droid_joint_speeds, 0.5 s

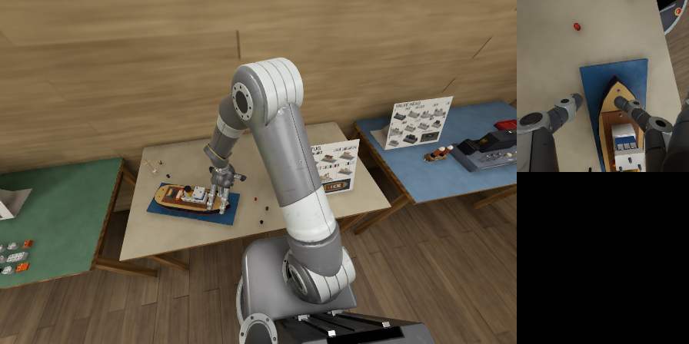R joints -21 36 11 115 -19 35 -125, 467 248 141, -3 1 -100, -90 44 4, 49, tips 0 -44 176, 30 125 157, 0 28 178, -30 125 157. Torso joints 887. Base. Camera 12 149 926, 57 -7 -82, -12 -99 0

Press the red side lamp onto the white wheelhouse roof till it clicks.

[0.18, 0.04, -0.05, 0.13, 0.13, -0.18, -0.07, 0.86, 0.000, 0.026, -0.006, 0.000, -0.005, 0.004, 0.000, -0.029, -0.010, 0.000, -0.009, 0.008, -0.001, 0.000, 0.000, 0.000]
